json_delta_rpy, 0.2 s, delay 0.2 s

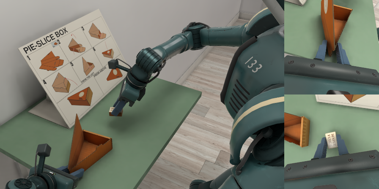R 478 -70 76, 47 13 -87, 26 -97 -1, 27. L 505 161 19, -5 -83 -55, -100 7 -1, 26. Base. Camera 171 562 635, 27 -77 -58, -94 -34 1

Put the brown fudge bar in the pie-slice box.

{"right": {"position": {"x": 9.5, "y": 39.1, "z": 1.2}, "rotation": {"roll": 0.0, "pitch": -0.1, "yaw": -8.0}, "grip": 0.15}, "left": {"grip": 0.15}}
